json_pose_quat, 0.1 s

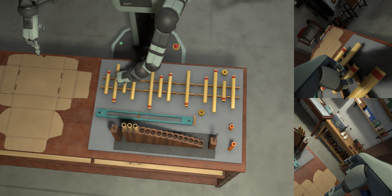R 488 -279 534, 0 0 -100, 100 0 0, 60, tips 13 -11 103, 13 88 104, 5 37 63, -9 34 56. L 419 -40 37, 0 -1 -100, 1 100 -1, 8, tips 13 -24 104, 13 -53 106, 5 -37 62, -8 -34 55. Base. Camera 1064 211 1664, -33 -8 -94, -10 99 -5
{"right": {"position": [0.488, -0.279, 0.534], "rotation": [0.001, -0.707, -0.707, 0.000], "gripper": 0.060, "thumb": [0.013, -0.011, 0.103], "index": [0.013, 0.088, 0.104], "middle": [0.005, 0.037, 0.063], "ring": [-0.009, 0.034, 0.056]}, "left": {"position": [0.419, -0.040, 0.037], "rotation": [0.000, 0.003, 1.000, -0.004], "gripper": 0.008, "thumb": [0.013, -0.024, 0.104], "index": [0.013, -0.053, 0.106], "middle": [0.005, -0.037, 0.062], "ring": [-0.008, -0.034, 0.055]}, "base": [0.000, 0.000, 0.000]}

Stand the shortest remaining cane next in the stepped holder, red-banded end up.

{"right": {"rotation": [0.001, -0.707, -0.707, 0.001], "thumb": [0.013, -0.010, 0.103], "index": [0.013, 0.089, 0.104], "middle": [0.005, 0.037, 0.062]}, "left": {"position": [0.420, -0.040, 0.037], "gripper": 0.000, "thumb": [0.013, -0.029, 0.104], "index": [0.014, -0.047, 0.104]}}
